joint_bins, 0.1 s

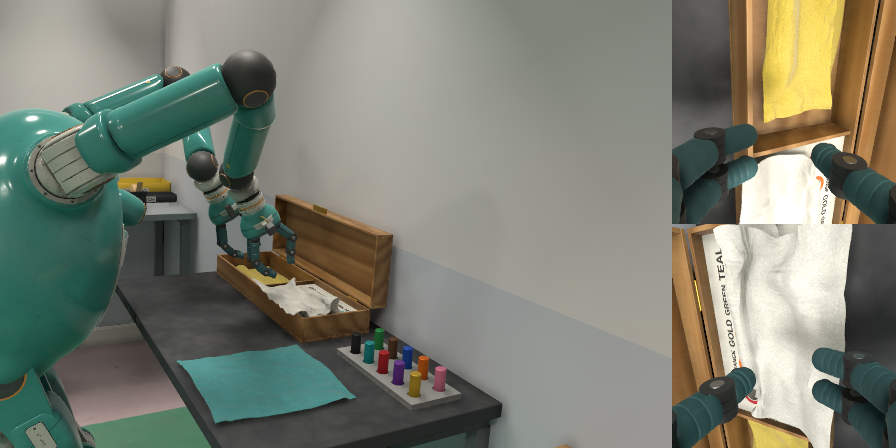R joints 131 61 -124 130 -116 51 104, 464 -154 144, 47 2 -88, -88 0 -47, 36, tips 0 -27 145, 12 26 147, -12 26 147. L joints 130 39 -114 121 -112 59 117, 457 34 140, 51 0 -86, 86 0 51, 34, tips 0 27 146, 12 -25 146, -12 -25 146. Torso joints 461. Base. Camera -86 -1373 508, 48 85 -19, 88 -48 6

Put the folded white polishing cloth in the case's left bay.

126 135 125 135 118 132 131 73 128 128 128 128 128 128 128 128 128 128 120 131 127 126 134 136 70 128 128 128 128 128 128 128 128 128 128 128 128 128
